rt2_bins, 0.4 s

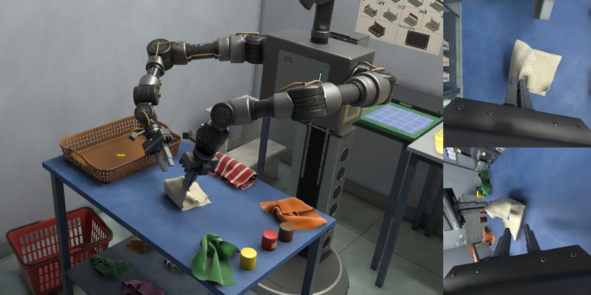R 576 -205 69, 18 79 -59, 25 -62 -75, 27. L 622 -56 90, 13 -36 -93, -95 21 -21, 4. Base. Camera 1591 918 947, -67 -58 -47, -68 73 7

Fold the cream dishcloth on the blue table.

0 133 137 120 125 91 162 193 128 128 128 128 128 128 255 128 128 128
